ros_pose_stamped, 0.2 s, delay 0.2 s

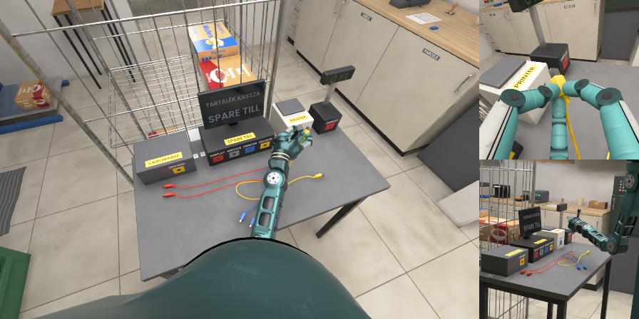R 659 -114 187, 81 -52 -27, -56 -55 -62, 7, tips 0 -8 152, 12 7 152, -12 7 152. Base. Head 11 54. Camera 101 14 765, 57 11 -81, 19 -98 0
pose: {position: {x: 0.6586, y: -0.1141, z: 0.1866}, orientation: {x: -0.641, y: 0.472, z: -0.604, w: 0.041}}
gripper: {position: 0.0073}
thumb: {thumb_x: 0.0000, thumb_y: -0.0079, thumb_z: 0.1516}
index: {index_x: 0.0117, index_y: 0.0068, index_z: 0.1524}
middle: {middle_x: -0.0124, middle_y: 0.0072, middle_z: 0.1524}
base: {forward: 0.0000, left: 0.0000, turn_left: 0.000}
head: {pan: 0.194, tilt: 0.949}

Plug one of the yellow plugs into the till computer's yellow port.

pose: {position: {x: 0.6557, y: -0.0816, z: 0.1625}, orientation: {x: -0.700, y: 0.340, z: -0.627, w: -0.024}}
gripper: {position: 0.0000}
thumb: {thumb_x: 0.0000, thumb_y: -0.0046, thumb_z: 0.1500}
index: {index_x: 0.0040, index_y: 0.0025, index_z: 0.1485}
middle: {middle_x: -0.0047, middle_y: 0.0029, middle_z: 0.1486}
base: {forward: 0.0000, left: 0.0000, turn_left: -0.001}
head: {pan: 0.191, tilt: 0.949}
